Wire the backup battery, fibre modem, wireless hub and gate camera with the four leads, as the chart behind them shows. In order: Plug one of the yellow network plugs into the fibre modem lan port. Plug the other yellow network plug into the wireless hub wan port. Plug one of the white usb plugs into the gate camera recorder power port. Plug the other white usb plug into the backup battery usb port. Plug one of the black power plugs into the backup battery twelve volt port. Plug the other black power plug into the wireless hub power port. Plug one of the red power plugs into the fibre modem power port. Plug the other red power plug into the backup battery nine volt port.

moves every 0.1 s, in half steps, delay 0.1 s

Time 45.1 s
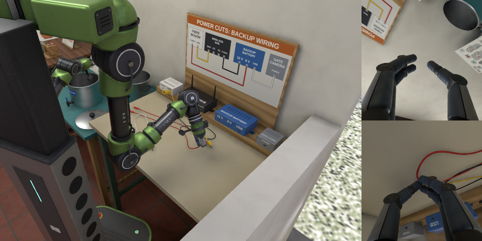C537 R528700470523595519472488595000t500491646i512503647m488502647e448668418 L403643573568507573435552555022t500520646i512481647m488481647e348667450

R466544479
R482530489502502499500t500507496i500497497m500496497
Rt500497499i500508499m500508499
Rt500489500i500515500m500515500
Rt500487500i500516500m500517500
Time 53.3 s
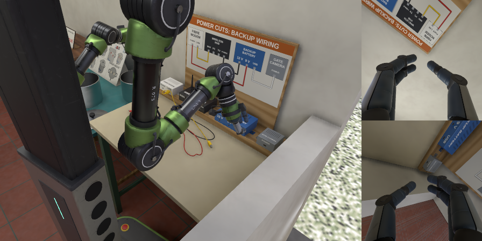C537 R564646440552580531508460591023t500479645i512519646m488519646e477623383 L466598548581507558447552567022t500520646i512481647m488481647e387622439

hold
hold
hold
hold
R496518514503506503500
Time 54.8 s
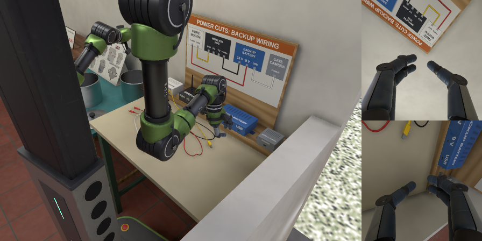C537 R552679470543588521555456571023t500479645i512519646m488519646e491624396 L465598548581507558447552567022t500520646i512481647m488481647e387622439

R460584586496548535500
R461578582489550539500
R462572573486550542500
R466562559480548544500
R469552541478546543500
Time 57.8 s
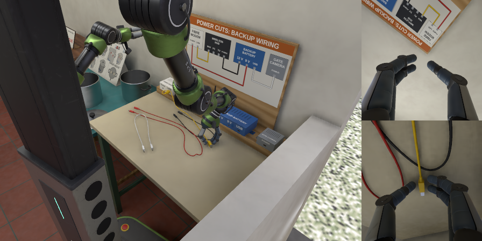C537 R542709486503599489595501531023t500479645i512519646m488519646e516612434 L465598548581507558447552567022t500520646i512481647m488481647e387622439

hold
Rt500505500i500496500m500495500
hold
hold
Rt500505500i500496500m500495500
Rt500505500m500495500
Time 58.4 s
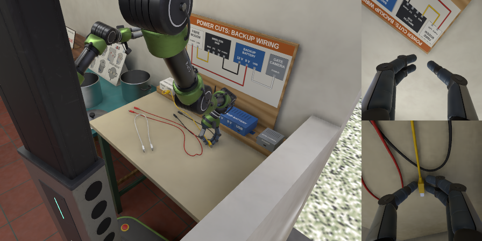C537 R543709487503599489595500531013t500485645i512516646m488514646e516612434 L465598548581507558447552567022t500520646i512481647m488481647e387622439

Rt500505500i500496501m500495500
Rt500499500i500496501m500500499
hold
Ri500495500
R497502497498500501500i500494500
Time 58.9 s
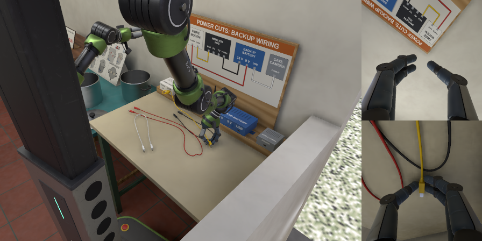C537 R543709487503599489595500531010t500485646i512512647m488513646e516612434 L465598548581507558447552567022t500520646i512481647m488481647e387622439

Ri500494500m500501501
Ri500494500
Rt500503499i500498499m500499500
Rt500509497i500495497m500495498
Rt500513495i500492496m500491497
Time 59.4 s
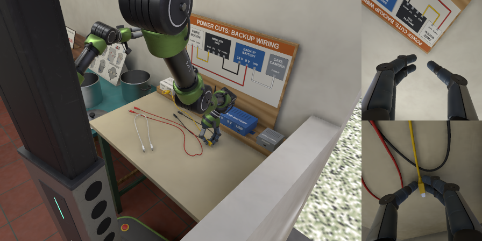C537 R543709487503599489595500531008t500486645i512509647m488513646e516612435 L465598548581507558447552567022t500520646i512481647m488481647e387622439

Rt500513495i500490496m500491497
Rt500512495
Rm500491496
hold
R497502497
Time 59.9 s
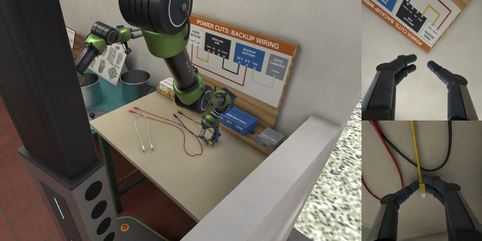C537 R543709487503599489595501531006t500488645i512509646m488512646e516612435 L465598548581507558447552567022t500520646i512481647m488481647e387622439

hold
hold
R497496497
R497492497
R497486497
R499480498
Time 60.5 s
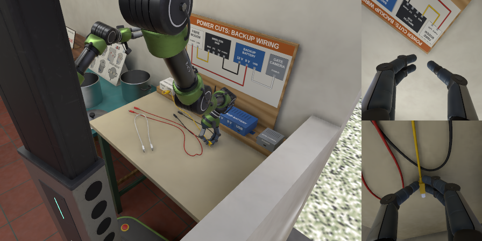C537 R542708486503599488595501531006t500488645i512509647m488512646e515613434 L465598548581507558447552567022t500520646i512481647m488481647e387622439

R499476498t500508497i500493497m500494498
R499472498
R499468498
R499466498503500501500
R500474500516496510500
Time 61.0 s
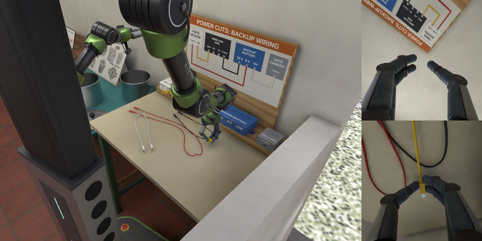C537 R542702486502599489595501532006t500488645i512509647m488513646e514614431 L465598548581507558447552567022t500520646i512481647m488481647e387622439

R501482502533492519500
R495484506550486526500
R488480508561482527500
R475470514566478523500
R464462520569474518500
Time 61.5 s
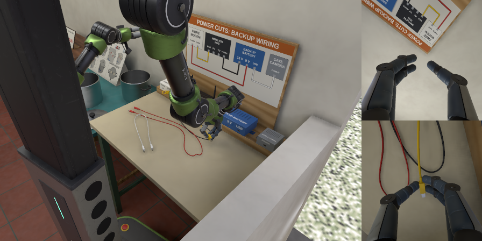C537 R540698489487597521591504541006t500488645i512509647m488513646e511619421 L466598548581507558447552567022t500520646i512481647m488481647e387622439

R451452524569468512500
R441444525568466508500t500509496i500491496m500493497
R426436526566462502500t500510496i500490496m500492497
R414430525565460498500t500512495m500491497
R403426525563456495500
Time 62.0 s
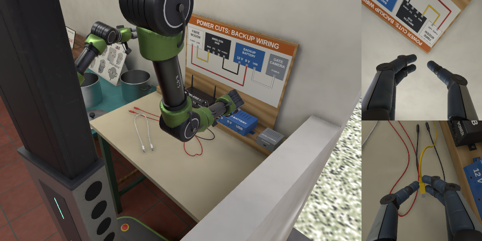C537 R528687495472577557578484560006t500488645i512509647m488513646e502623409 L465598548581507558447552567022t500520646i512481647m488481647e387622439

R396424523563454493500
R389424521560454491500m500491496
R386426517560454489500
R383426516557456488500
R381428515556456486500
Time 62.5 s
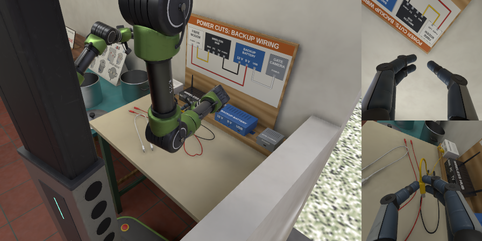C537 R505671500455552573555452568006t500488645i512509647m488513646e493624399 L465598548581507558447552567022t500520646i512481647m488481647e387622439

R381430515556456486500
R380430513558456486500
R381432517560458485500
R383434520562458484500
R385438528564462484500
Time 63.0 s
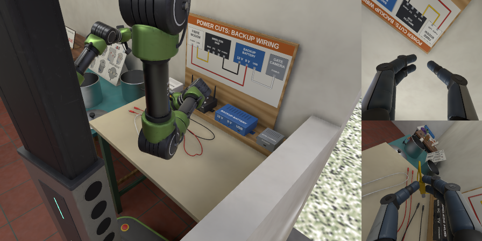C537 R478655505435525572526418552006t500488645i512509647m488513646e489624393 L465598548581507558447552567022t500520646i512481647m488481647e387622439

R389442535567464485500
R399446547569470485500
R410450560570476484500
R422458579572482483500
R437464591572490483500
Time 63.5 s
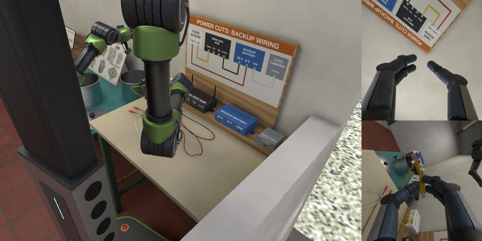C537 R460645514424502565510402515006t500488645i512509647m488513646e491624396 L465598548581507558447552567022t500520646i512481647m488481647e387622439

R457472589562496484500
R476482575546502487500
R490490547529504491500
R497496524
Rt500509496i500491496m500492497
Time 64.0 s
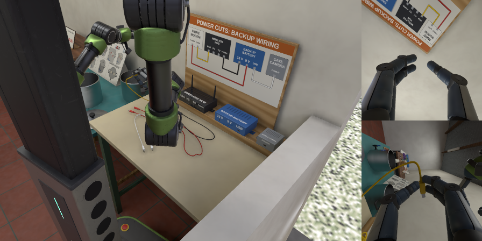C537 R454641528422488562502401484006t500488645i512509647m488513646e491624405 L465598549581507558447552567022t500520646i512481647m488481647e387622439

Rt500508497i500492497m500494498
hold
hold
hold
hold
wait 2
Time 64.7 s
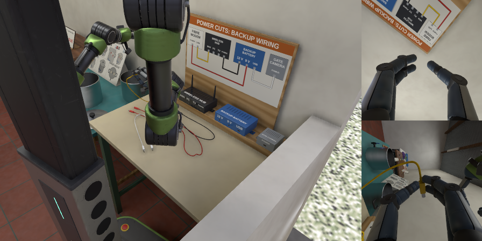C537 R454641529423488562502401483006t500488645i512509647m488513646e491624405 L465598549581507558447552567022t500520646i512481647m488481647e387622439

R501502497 L499502496
R501510497e501510502 L499510496e500510500
R499522498e501524502 L499522498e501524502
R499536498e501540502 L499536498e501540502
R499550498e501548502 L499550498e500550500
R499562498e501554502 L499562498e497552497
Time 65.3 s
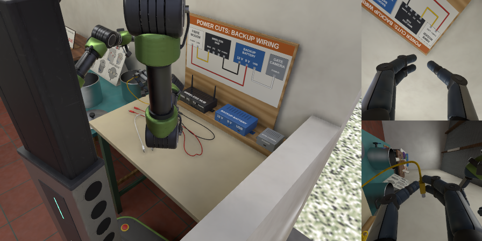C537 R454647529423488562502401483006t500488645i512509647m488513646e491629405 L465603549581507558447552567022t500520646i512481647m488481647e387627439

R499564498e501554502 L499564496e496554495
R499560498e501554502 L499560496e497554497
R499556498e501554502 L501556496e500554500
R499552496e500554500 L501552497e501554502
R501552497e500554500 L499552498e501554502
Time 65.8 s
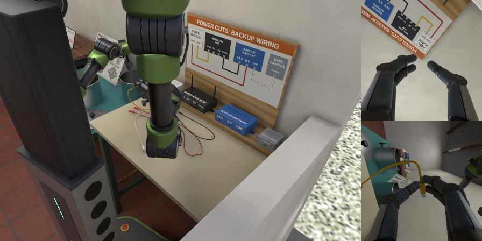C537 R454659529423488562502401483006t500488645i512509647m488513646e491640405 L465616548581507558447552567022t500520646i512481647m488481647e386638438

R501552497e500554500 L499552498e500554500
R499552498e500554500 L499550496e501554502
R499552498e500554500 L499552496e501554502
R499552498e500554500 L499552496e501556502
R499554498e500556500 L499554498e500556500
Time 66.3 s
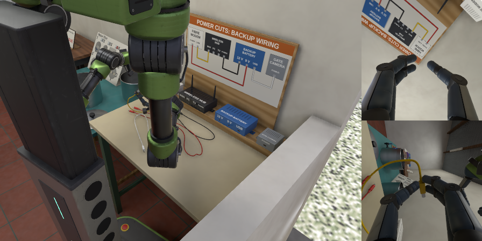C537 R454670529423488562502401483006t500488645i512509647m488513646e491651405 L465627548581507558447552567022t500520646i512481647m488481647e386649438

R499554498e500556500 L499554498e501556502
R499552498e500556500 L499552498e501556502
R499552498e500556500 L501554497e501556502
R499552498e500556500 L501552497e501556502
R499546496e500556500 L499546498e503556503
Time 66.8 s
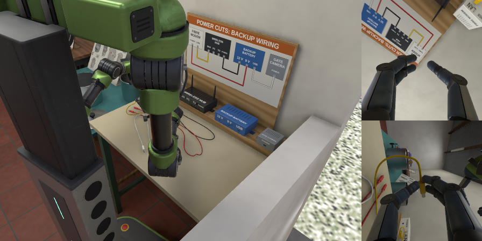C537 R454681529423488562502401483006t500488645i512509647m488513646e491663405 L465638548581507558447552567022t500520646i512481647m488481647e387660438

R499536498e500548500 L499534498e504550507
Re500532500 L499520498e504534505
hold
hold
hold
